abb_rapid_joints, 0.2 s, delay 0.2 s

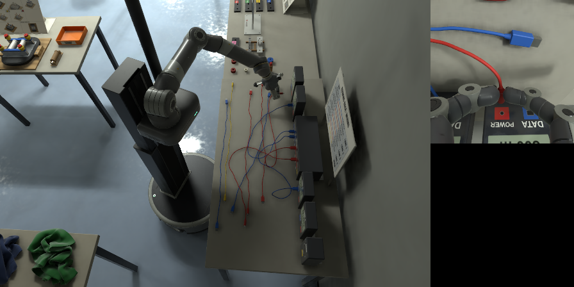R joints -99 84 -54 82 -91 -34 98, 421 614 53, 39 21 -90, -38 92 5, 4, tips 0 -16 159, 30 123 158, 0 11 161, -30 125 156. Torso joints 912. Base. Camera 731 -588 1507, -30 42 -86, 89 45 -8
MoveAbsJ [-99.2,83.6,-53.5,81.7,-91.0,-34.1,97.9], vmax, fine, tool0;
g_MoveTo 3.8;
Set_thumb [0.0,-15.8,158.7];
Set_index [30.3,123.3,158.0];
Set_middle [0.0,11.2,160.9];
Set_ring [-30.3,125.4,155.5];
Set_torso [911.5];
Set_base [0.0,0.0,0.0];

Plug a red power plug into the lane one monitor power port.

MoveAbsJ [-97.1,84.8,-54.4,77.8,-92.6,-35.7,100.6], vmax, fine, tool0;
g_MoveTo 0.0;
Set_thumb [0.0,-1.2,149.2];
Set_index [30.3,123.6,157.8];
Set_middle [0.0,-12.5,144.8];
Set_base [0.1,0.0,0.0];
